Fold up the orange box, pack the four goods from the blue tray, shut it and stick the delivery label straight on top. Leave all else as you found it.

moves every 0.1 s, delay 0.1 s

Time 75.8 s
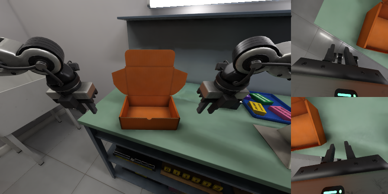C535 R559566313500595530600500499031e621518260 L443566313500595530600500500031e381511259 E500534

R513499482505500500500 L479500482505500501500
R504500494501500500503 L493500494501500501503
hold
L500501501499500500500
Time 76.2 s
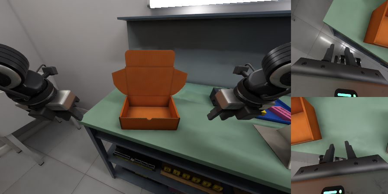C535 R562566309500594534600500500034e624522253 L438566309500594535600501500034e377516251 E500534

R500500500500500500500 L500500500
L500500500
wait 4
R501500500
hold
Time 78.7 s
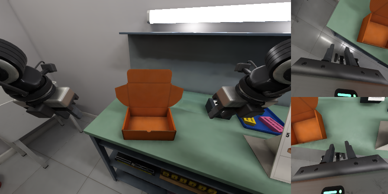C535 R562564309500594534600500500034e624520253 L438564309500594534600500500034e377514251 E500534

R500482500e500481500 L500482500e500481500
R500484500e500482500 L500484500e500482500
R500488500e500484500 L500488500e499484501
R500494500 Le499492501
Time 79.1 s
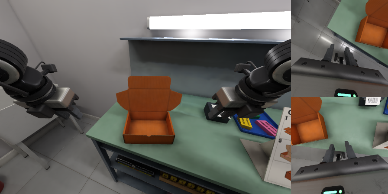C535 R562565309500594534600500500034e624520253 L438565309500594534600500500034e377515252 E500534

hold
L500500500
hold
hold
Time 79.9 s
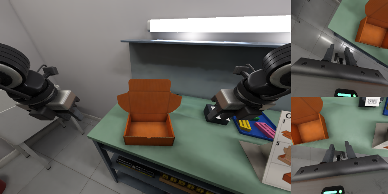C535 R562566309500594534600500500034e624522253 L438566309500594534600500500034e377516252 E500534

L499500500 B503500530
B503500538
R499500501 B504500546
B505500553
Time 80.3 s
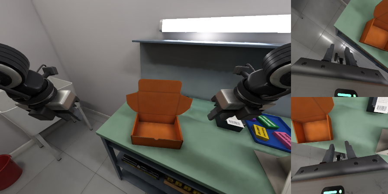C535 R562566309500594534600500500034e625522251 L437566309500594534600500500034e377516254 E500534

B506500560
L499500500 B506501565
B506501570
B506501574
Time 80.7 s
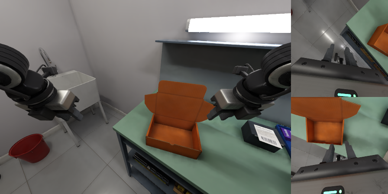C535 R562566309500594534600500500034e624522254 L437566309500594534600500500034e376517251 E500534

B507500577
B507500579
B507500580
B507501580
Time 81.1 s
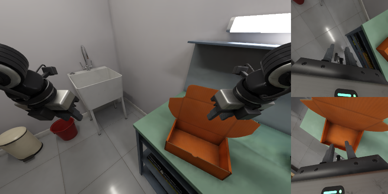C535 R562566309500594534600500500034e624522254 L437566309500594534600500500034e376517251 E500534

B507501579
B507501577
B507500573
B506500569
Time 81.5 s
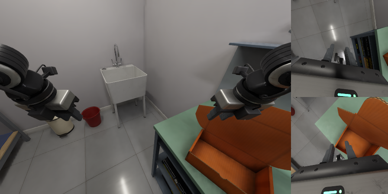C535 R562566309500594534600500500034e624521254 L437566309500594534600500500034e376517251 E500534

B506500564
B505500558
B504500551
B504501544
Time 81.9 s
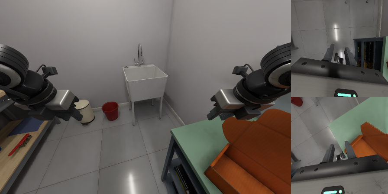C535 R562566309500594534600500500034e624521254 L437566309500594534600500500034e376517251 E500534

B504501536
B503500528
R501500500 L501500500 B501500519
L502500500 B500500510
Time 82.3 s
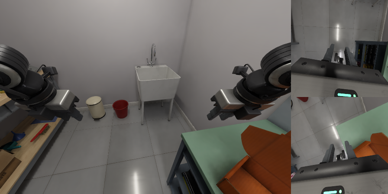C535 R562566309500594534600500500034e624522253 L437566309500594534600500500034e376517251 E500535

R501499499 B498500504
B491500504
R500500499 B481500509
B471499515
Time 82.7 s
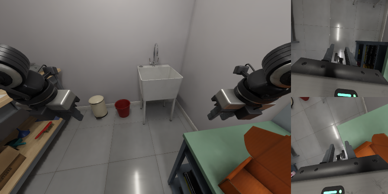C535 R563566309500594534600500500034e624522253 L438567309500594534600500500034e377516251 E500535

B462499519
B453499523
B446499527
R499499499 B441498530
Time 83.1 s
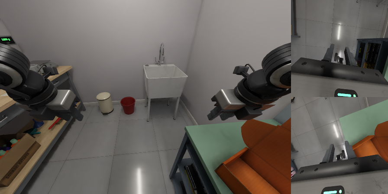C535 R563566309500594534600500500034e625522255 L438567309500594534600500500034e377516256 E500535

B438498531
B435498533
B434498534
B434498534
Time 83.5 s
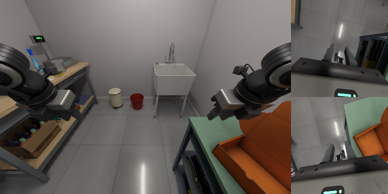C535 R562566309500594534600500500034e624522254 L438567309500594534600500500034e377516252 E500535

B436498532
L500500500 B439498530
B444499528
B450499525
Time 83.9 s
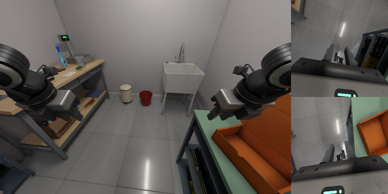C535 R562566309500594534600500500034e624522254 L437566309500594534600500500034e376517252 E500534

B458499522
R501501501 B466499517
L501500502 B476500512
B485500507
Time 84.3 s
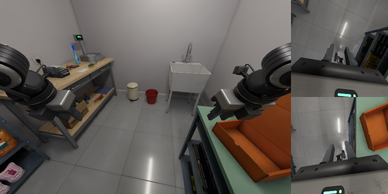C535 R562566309500594534600500500034e624522254 L438566309500594534600500500034e376517252 E500534

hold
B499500494
B500500482
B498500470
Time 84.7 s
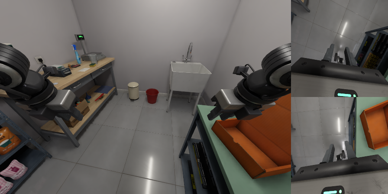C535 R563566309500594534600500500034e625522253 L438566309500594534600500500034e377516251 E500535

R501499499 L501500499 B496500460
R501500499 L501500500 B495500450
R501500499 B494500441
B494501434
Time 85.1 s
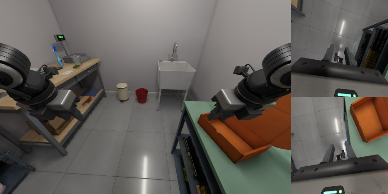C535 R563566309500594534600500500034e625522253 L438566309500594534600500500034e377516252 E500534

L501500500 B494501429
B494500425
B493500424
R501500500 B493500424
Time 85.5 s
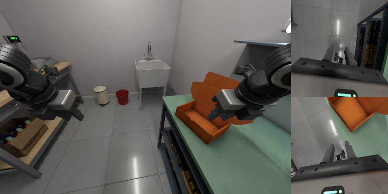C535 R563566308500594534600500500034e625522253 L438567309500594534600500500034e377516252 E500534

B494501426
B494501430
B494500435
B495500442
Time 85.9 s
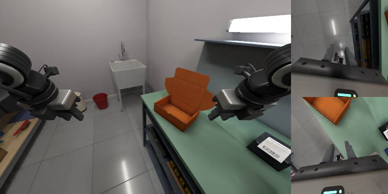C535 R563566309500594534600500500034e624522256 L438567309500594534600500500034e376516249 E500534

B496500451
L499500500 B497500462
B498500473
R499500500 B499500484
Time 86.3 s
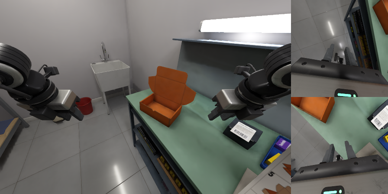C535 R563566309500594534600501500034e624522254 L438566309500594534600500500034e376516251 E500534

R498500501 L499500499
hold
L499500500
hold
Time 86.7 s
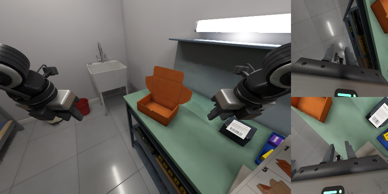C535 R562566309500594534600500500034e625522253 L438566309500594534600500500034e377516252 E500534

hold
E496500
E476500
E445500
E413500
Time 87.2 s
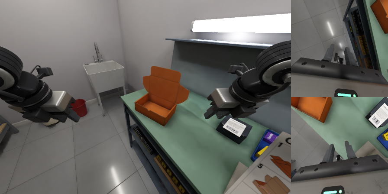C535 R555566314497594534600500509034e622522264 L430566303497594534600500509034e375516241 E495534

E393500
E391500
E410500
E443499
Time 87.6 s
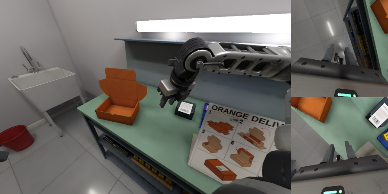C535 R511566329482594529586500551034e593522313 L404566265482594529586500551034e381516185 E469535

hold
hold
hold
hold
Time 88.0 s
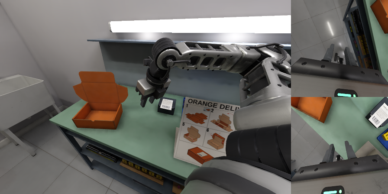C535 R501566330479594527581500559034e584522322 L401566255480594527580500559034e386517173 E463534

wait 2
R511498517500512500500
R522497534500525501514
R527497538500530501500
R528498536500530501525
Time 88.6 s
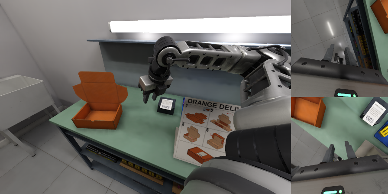C535 R507565339486594531592501538048e587524320 L401566255480594527580500559034e386516173 E463534

R528499533500530501500
R528500530500529501500
R528501527500529501500
R528502524500530501500
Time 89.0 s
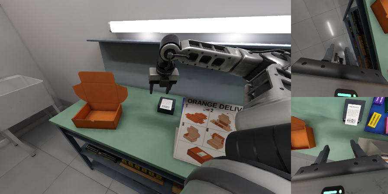C535 R518565352497594534600503500067e589526319 L401566255480594527580500559034e386517173 E463534

R529503521500529501500
R529504518500529501503
R530505516500529501500e503501497
R529506513500529501500e503500497
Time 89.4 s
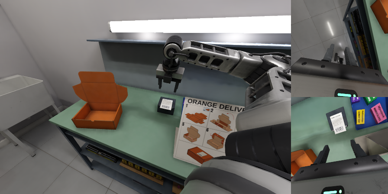C535 R533567362513594531587505451070e591528317 L401566255480594527580500559034e386517173 E463534

R529508509500529500500
R530509506500529500500
R531510504500529501500
R530511501499529501500
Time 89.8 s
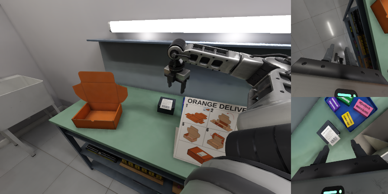C535 R546570366524594523557505418070e594530316 L401566255480594527580500559034e386516173 E463534

R530512499499530501500
R530513498500529501500
R530514496500529501500
R529515495500529501500
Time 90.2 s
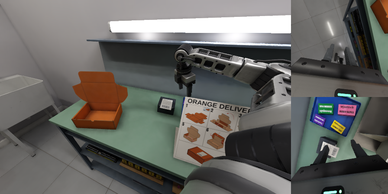C535 R559576365529595509515505401070e597534312 L401566255480594527580500559034e386516173 E463534

R528515496500529501500
R528516496499529501500
R527517496499529501500
R526517496500529500500
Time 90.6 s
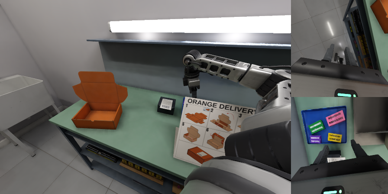C535 R572583363529596495470504405070e601537309 L401566255480594527580500559034e386516173 E463534

R525518497500529500500
R524519498499529501500
R524519498499529501500
R523519499500529501500
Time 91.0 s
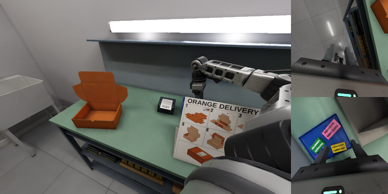C535 R583591362523596482431503427070e602538307 L401566255480594527580500559034e386516173 E463534

R522520499500529501500
R522521499500529500500
R521522500500529500500
R520522501500529501500
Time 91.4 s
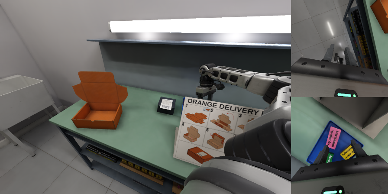C535 R593600362512596474406502465070e603538306 L401566255480594527580500559034e386516173 E463534

R519523502500529501500
R518521502500527500500
R511513502500517500500
hold
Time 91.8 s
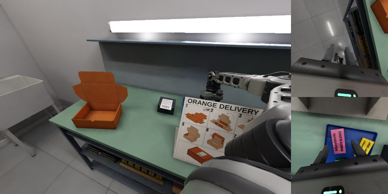C535 R601609362499596471400501506070e601538308 L401566255480594527580500559034e386516173 E463534

R500500500
hold
R500502500
R501512499
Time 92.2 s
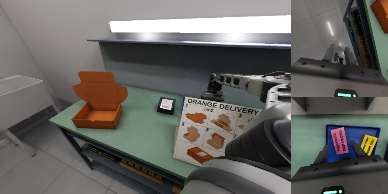C535 R601610362499596471400501508070e601538308 L401566255480594527580500559034e386516173 E463534

R501524497
R501528497
R500525500
R500521500
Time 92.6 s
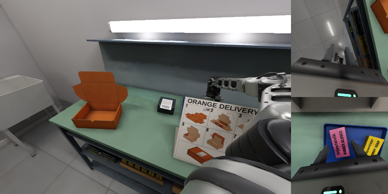C535 R602618361499596471400501508070e599539310 L401566255480594527580500559034e386516173 E463534

R500518500
R500510500
R500503500
hold
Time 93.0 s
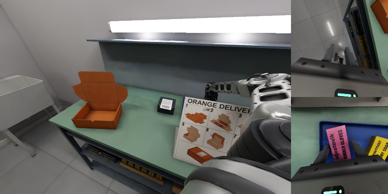C535 R602626361499596471400501507070e596540313 L401566255480594527580500559034e386516173 E463534

R500500500500500500497
hold
R500500500500500500497
hold
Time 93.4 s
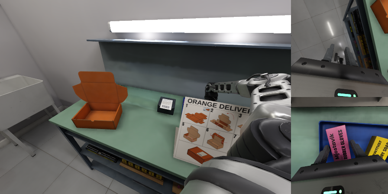C535 R602626361499596471400501507064e596540314 L401566255480594527580500559034e386516173 E463534

R500500500500500500497
hold
R500500500500500500497
hold
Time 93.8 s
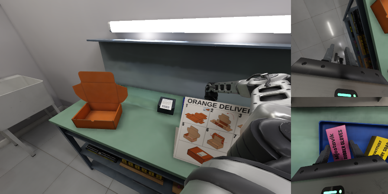C535 R602626361499596471400501507058e596540314 L401566255480594527580500559034e386516173 E463534

R500500500500500500497
hold
R500500500500500500497
hold
R500497500
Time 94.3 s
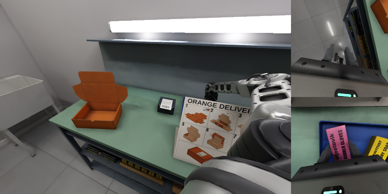C535 R602626361499596471400501507055e596540314 L401566255480594527580500559034e386516173 E463534

R500485500
R500472500
R500466500
R500468500
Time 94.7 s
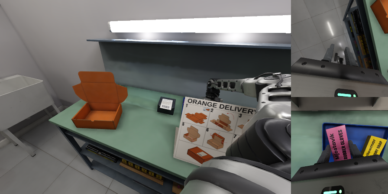C534 R602616362499596471400501507055e600539309 L401566255480594527580500559034e386516173 E463534

R500481500
hold
hold
R500500500
R496498500500498500500
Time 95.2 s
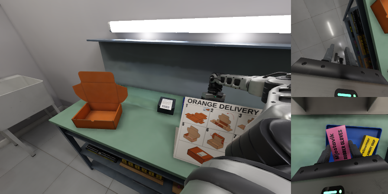C535 R602611361499596471400501507055e601538308 L401566255480594527580500559034e386516173 E463534

R478491502500487500500
R458483503500475500500
R448480504500470500500
R446481503500470500500
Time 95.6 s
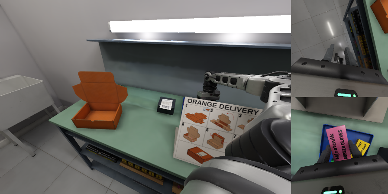C535 R589606362506596472402501482055e600538309 L401566255480594527580500559034e386516173 E463534

R446484502499470500500
R445485501499470500500
R443487500500470500500
R443488500500471501500
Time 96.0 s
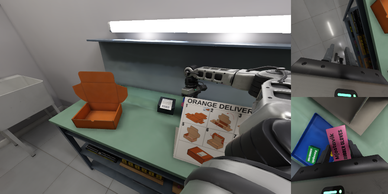C535 R565599363519596477420501440055e593536317 L401566255480594527580500559034e386516173 E463534

R443490499499472501500
R442492498499472500500e469490521
R442493498500473500500e465490521
R442493498500474500500e463492519
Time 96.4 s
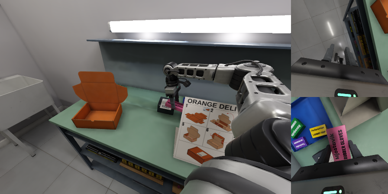C535 R543595363526596485449500414055e583533324 L401566255480594527580500559034e386516173 E463534

R441495496500474500500e459493518
R441496496500474501500
R441498496500474501500
R441499497500473500500
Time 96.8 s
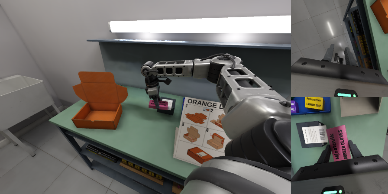C535 R517593361529596497487501401055e565530332 L401567255480594527580500559034e386517173 E463534

R440500497500473500500
R440501498500472501500
R441502499500471501500
R443503501500470500500
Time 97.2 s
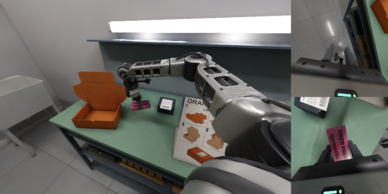C535 R487593360527596510534500406055e538530335 L401567255480594527580500559034e386517173 E463534

R445505502500470500500
R447505503500469501500
R451507505500469501500
R455508507500469501500
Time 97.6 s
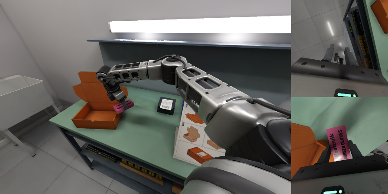C535 R466595361521596520569500428055e523532333 L401567255480594527580500559034e386516173 E463534

R458509508500470500500
R461511510501470500500
R465517511501470501500
R471524511500473501500
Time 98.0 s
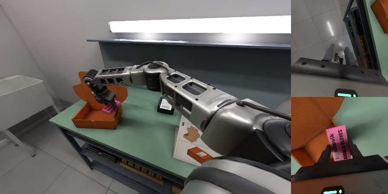C535 R444600364509596528596500472055e506537326 L401567255480594527580500559034e386517173 E463534

R482533508500483500500
R492540505500492500500
R498543503
R501540501
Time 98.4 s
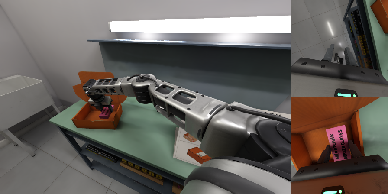C535 R437615367502596528600499494055e499548320 L401567255480594527580500559034e386517173 E463534

R501529500
R501517501501500501513
R500508501
hold
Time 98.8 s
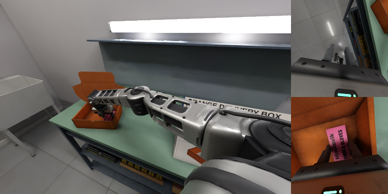C534 R438627367501596529600500494068e497553317 L401567255480594527580500559034e386517173 E463534

hold
hold
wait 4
R499500500
hold
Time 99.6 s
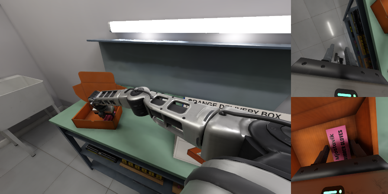C535 R437627367501596529600500494068e497553317 L401567255480594527580500559034e386517173 E463534

hold
hold
R500478500
R501455500
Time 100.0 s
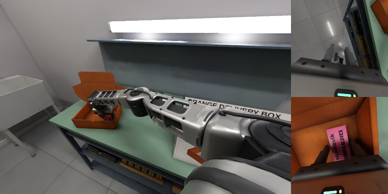C535 R437626367501596529600500494068e498551318 L401567255480594527580500559034e386517173 E463534

R505445500501501499500
R510450498502501499500
R524465497505503498500
R539480496508505496500
